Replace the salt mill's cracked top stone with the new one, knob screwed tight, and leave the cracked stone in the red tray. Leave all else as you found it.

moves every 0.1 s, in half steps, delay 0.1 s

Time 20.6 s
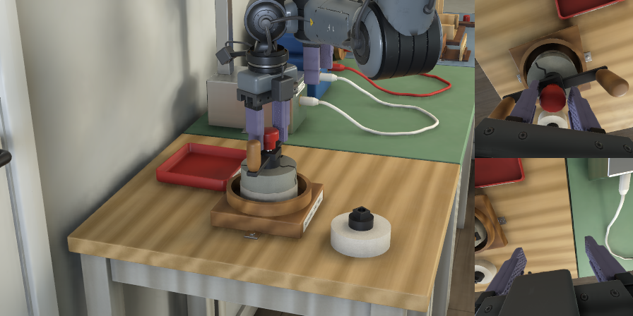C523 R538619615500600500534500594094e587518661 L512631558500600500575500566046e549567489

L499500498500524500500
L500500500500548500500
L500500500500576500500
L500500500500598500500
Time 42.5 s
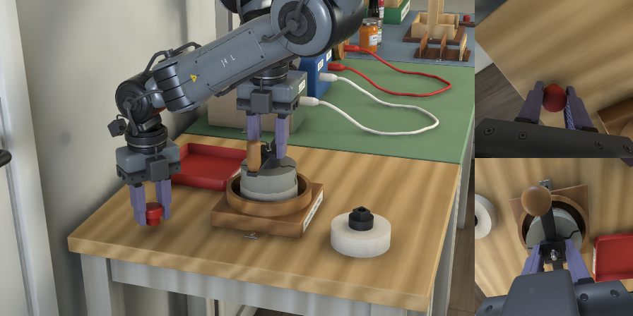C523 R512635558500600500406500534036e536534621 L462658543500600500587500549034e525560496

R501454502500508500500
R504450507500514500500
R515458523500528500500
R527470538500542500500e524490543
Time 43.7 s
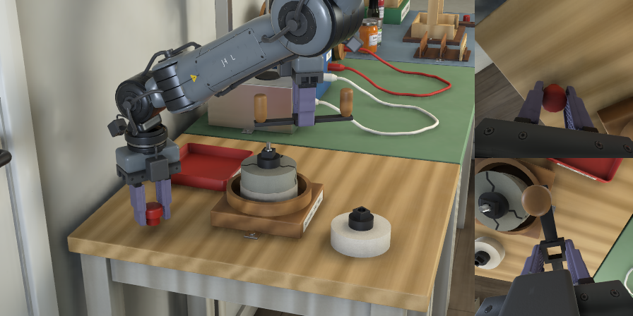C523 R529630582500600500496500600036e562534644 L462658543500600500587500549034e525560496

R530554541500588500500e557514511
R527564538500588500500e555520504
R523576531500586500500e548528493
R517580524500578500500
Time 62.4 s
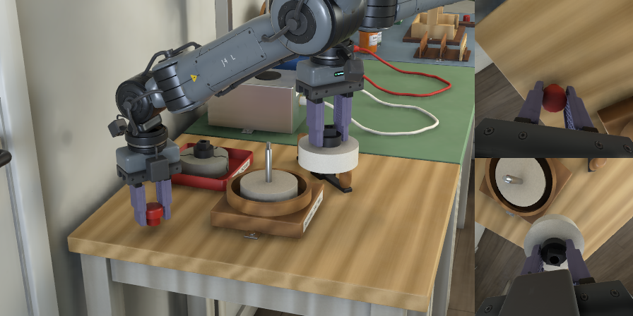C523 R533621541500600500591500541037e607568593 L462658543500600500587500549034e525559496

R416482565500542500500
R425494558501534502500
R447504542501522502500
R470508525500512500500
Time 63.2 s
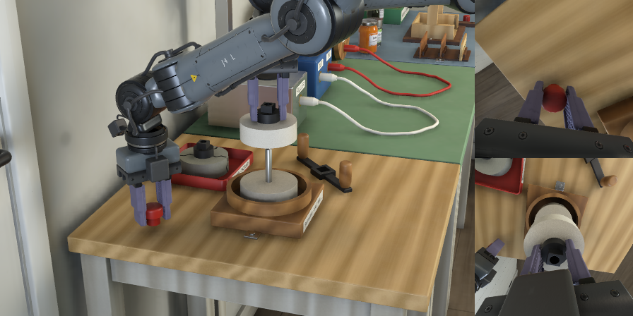C523 R512619558500600500600500504037e597569587 L462658543500600500587500549034e525559496

R501504502
R499514502
R500518500
R500518500
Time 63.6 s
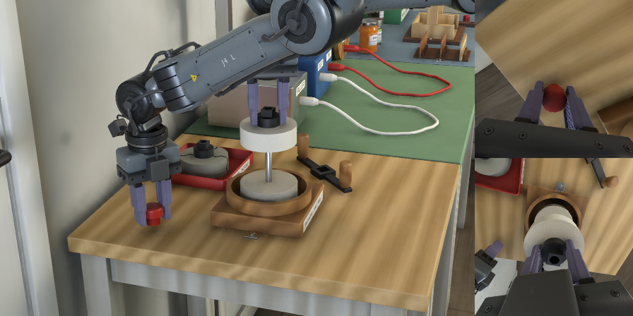C523 R512621558500600500600500504037e597569586 L462658543500600500587500549034e525559496

R500522500
R500528500
R500536500
R498542501
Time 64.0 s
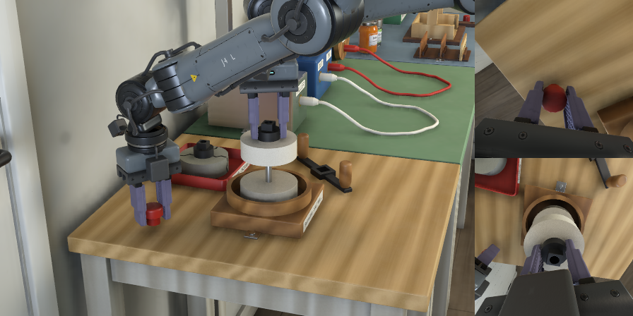C523 R512628558500600500600500504037e598569585 L462658543500600500587500549034e525559496

R498542501
R498538501
R500526500
R500514500
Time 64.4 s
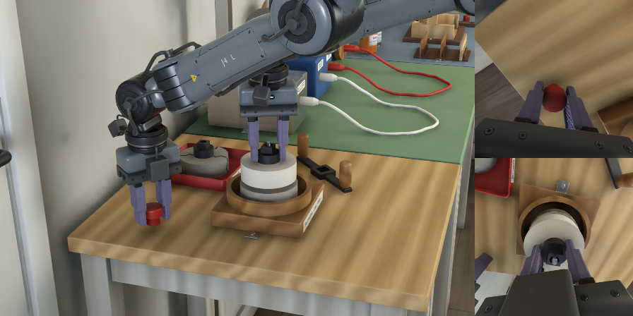C523 R512638558500600500600500504037e597569582 L462658543500600500587500549034e525559496

hold
hold
hold
R500504500500500500519
hold
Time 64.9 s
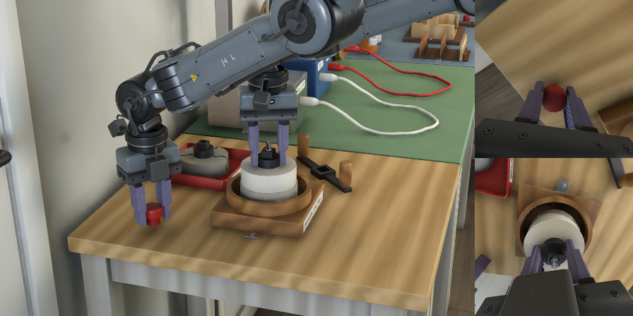C523 R511639558500600499600500504037e597569582 L462658543500600500587500549034e525559496

hold
hold
hold
hold
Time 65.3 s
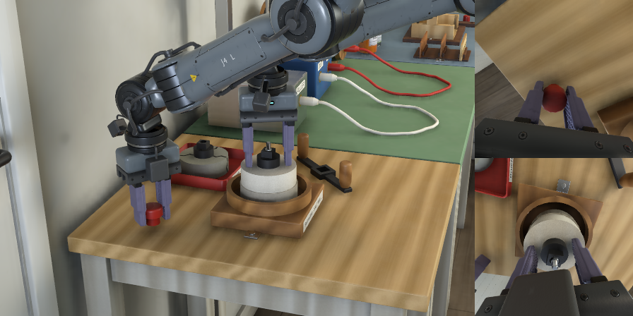C523 R511640558500600499600500504056e597569581 L462658543500600500587500549034e525559496

R500490500
R500472500
R503450503502498499500
R506432507502494499500
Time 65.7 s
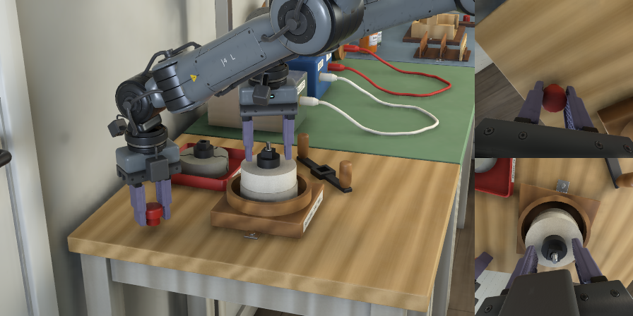C523 R512635558500600500600500505056e598569582 L462658543500600500587500549034e525559496

R511430518500492500500
R523438531500490500500
R536456548500486500500e548496510
R547480564500484500500
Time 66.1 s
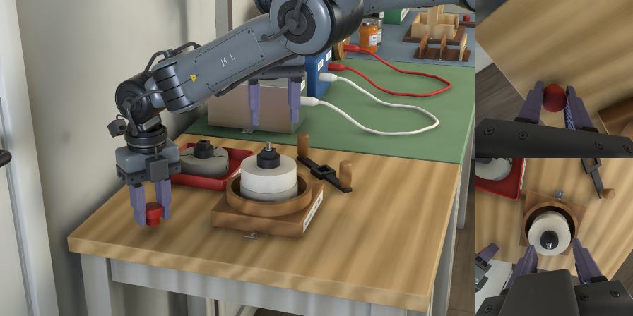C523 R515621563499600500599501512056e601569588 L462658543500600500587500549034e525559496

R558508575499480498500
R563534584499476498500
R563554584500476500500
R559570579502478499500
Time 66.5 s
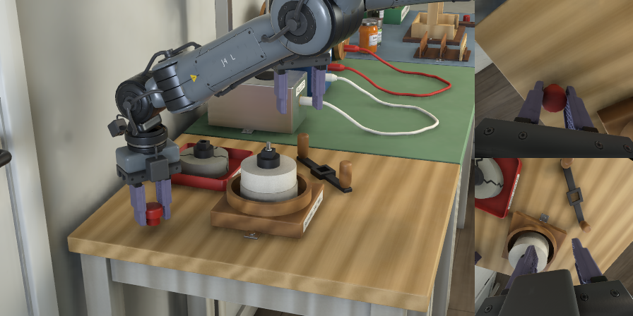C523 R528624581500600499596500528056e617567585 L462658544500600500587500549034e525559496

R550580567502480499500
R538586554501482502500
R524576535500488500500
R511556516502494499500
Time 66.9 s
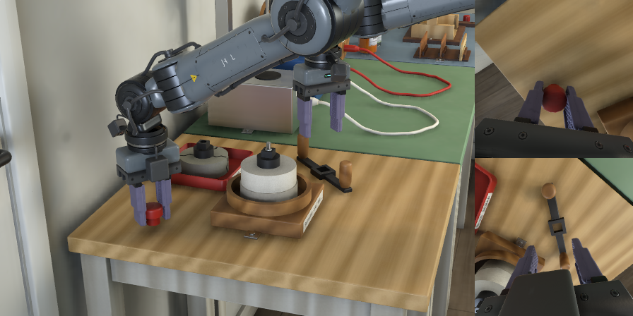C523 R538642594500600499591500542056e624564576 L462658543500600500587500549034e525559496

R501534504
R500514500
hold
hold
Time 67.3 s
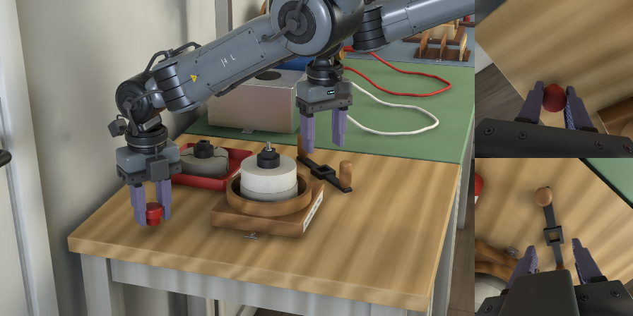C523 R539649595500600500590500543056e623564577 L462658543500600500587500549034e525559496

R500500500
R500510500
R500530500
R500544500
R500550500
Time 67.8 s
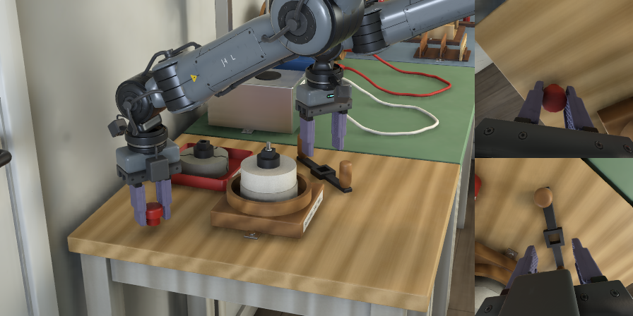C523 R539652595500600500590500543056e622565578 L462658543500600500587500549034e525559496

R500546500
R500534500
R500520500
hold
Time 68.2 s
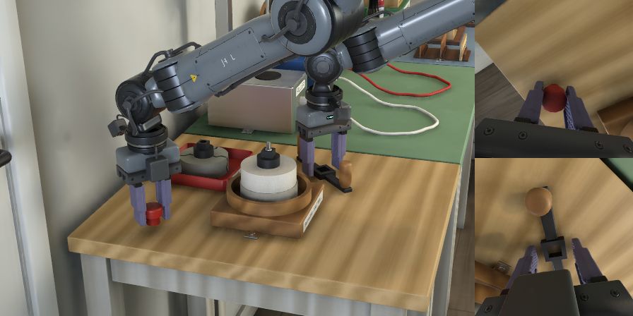C523 R539661595500600500590500543056e618566579 L462658543500600500587500549034e525559496

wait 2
R500500500500500500460
R500500500500500500460
R500500500500500500460
hold
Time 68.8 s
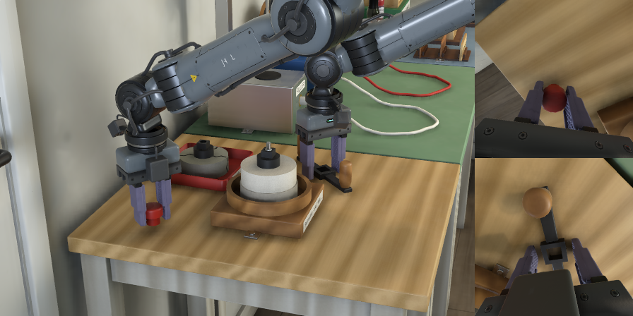C523 R539662595500600500590500543056e618566579 L462658543500600500587500549034e525559496

R500500500500500500460
R500500500500500500490
R500490500500496500490
R500472500500492500490
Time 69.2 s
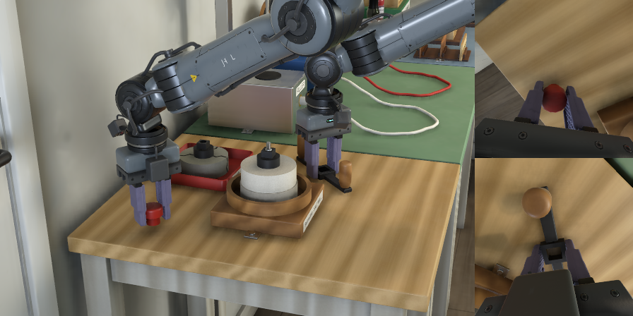C523 R539662595500600500590500543036e618566579 L462658543500600500587500549034e525559496

R496446495500474500500
R490422488500448500500
R483416482500430500500
R478422473500418500500
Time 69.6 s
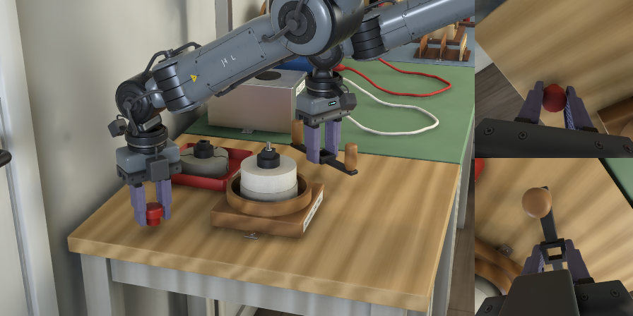C523 R538651594500600500579500562036e622565581 L462658543500600500587500549034e525559496

R473432464499412498500
R470440460499412498500
R466448458498412501500
R464456454498412501500
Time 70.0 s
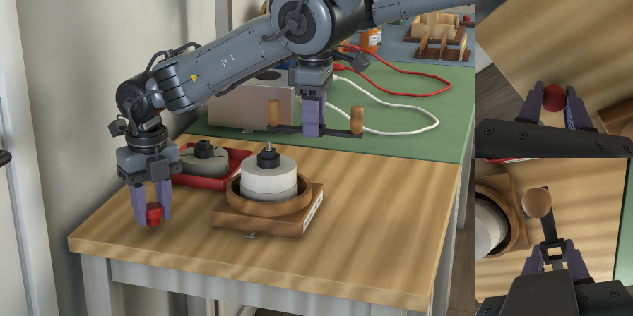C523 R533636587500600500524500597036e621565583 L462658543500600500587500549034e525559496

R464462452500414500500
R461464449500414500500
R457470443500412500500e442508468
R453476436500412500500e435506468
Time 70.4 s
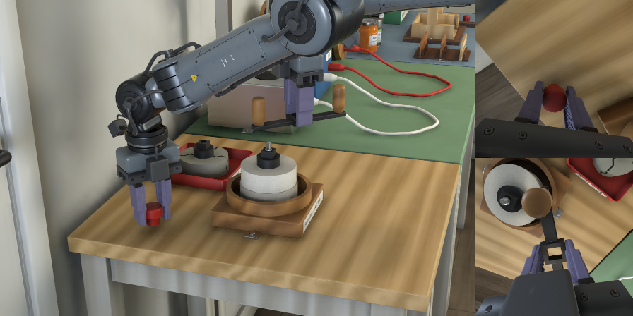C523 R525627576500600500457500590036e612568578 L462658544500600500587500549034e525559496

R453484436500420500500
R456496439500432500500
R466510451500448500500
R477520471498468501500
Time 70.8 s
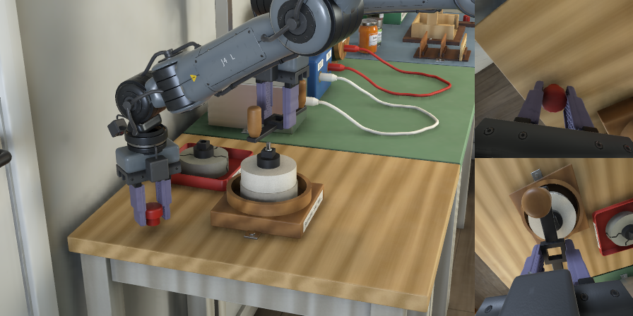C523 R515624562500600500412500548036e598569574 L462658543500600500587500549034e525559496

R490518488498484501500
R499508496500494500500
hold
hold
